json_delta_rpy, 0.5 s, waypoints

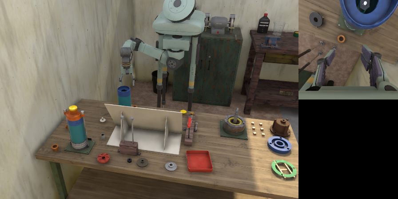R 517 -309 216, 2 0 -100, 35 -94 0, 74. Base. Camera 2136 208 1142, -83 -18 -53, -21 98 0

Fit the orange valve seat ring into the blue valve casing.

{"arm": {"position": {"x": -11.9, "y": 42.8, "z": -154.2}, "rotation": {"roll": 0.2, "pitch": 0.7, "yaw": 8.9}, "grip": 0.50}}
